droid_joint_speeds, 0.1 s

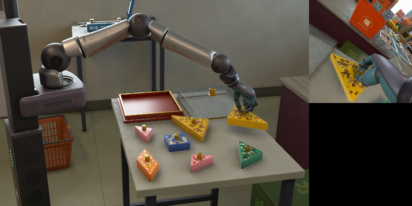R joints 16 72 -38 49 63 37 -41, 725 -347 94, 0 0 -100, 94 -33 0, 9, tips 16 37 124, 22 62 123, 3 61 122, -10 40 66, -22 39 60. Torso joints 751. Base. Camera -332 -1574 792, 43 82 -39, 88 -47 0

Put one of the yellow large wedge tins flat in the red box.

[-0.15, -0.53, 0.25, 0.65, 0.04, 0.03, -0.71, 1.00, 0.000, 0.000, 0.000, 0.000, 0.000, 0.000, 0.000, 0.000, 0.000, 0.000, 0.000, 0.000, 0.000, 0.000, 0.000, 0.001, 0.000, 0.000, 0.00]
